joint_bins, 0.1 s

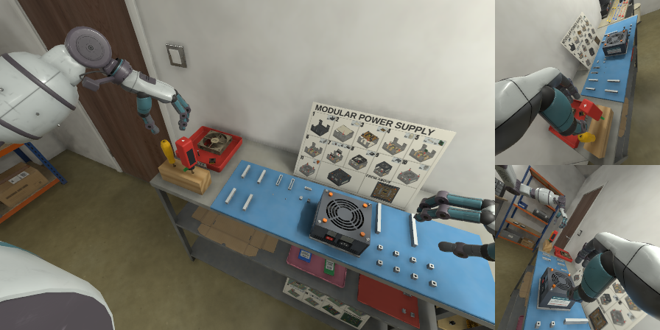R joints 58 91 -65 123 164 -32 -95, 487 -279 1093, 22 53 -82, 33 75 58, 66, tips 21 15 153, 30 101 154, 6 101 155. L joints 29 71 -2 110 95 -78 -29, 564 442 1137, 1 0 -100, -63 78 0, 58, tips 21 -19 153, 30 -97 155, 5 -97 155. Torso joints 542. Base. Head 20 46. Camera 139 28 1522, 66 24 -72, 34 -94 0

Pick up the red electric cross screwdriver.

128 128 128 128 128 128 128 141 128 128 128 128 128 128 128 128 128 133 125 124 125 132 122 113 124 128 128 128 128 128 128 128 128 128 128 128 128 128 128 128
